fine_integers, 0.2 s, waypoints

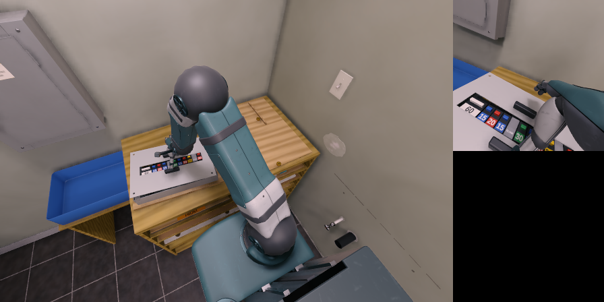R 567 188 158, 4 34 -94, 99 -13 0, 96, tips 15 -35 109, 21 127 109, 4 128 111. Base. Head -24 54. Camera 7 143 870, 54 -24 -81, -41 -91 0
56691,18825,15830,-21685,-19004,-3853,9600,1529,-3470,10880,2081,12709,10947,388,12758,11116,0,0,0,-4262,9405

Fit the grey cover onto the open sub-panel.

56523,18786,14132,-21691,-18985,-3758,9600,1496,-2375,11640,2083,12034,11515,388,12033,11634,5,0,4,-4245,9403
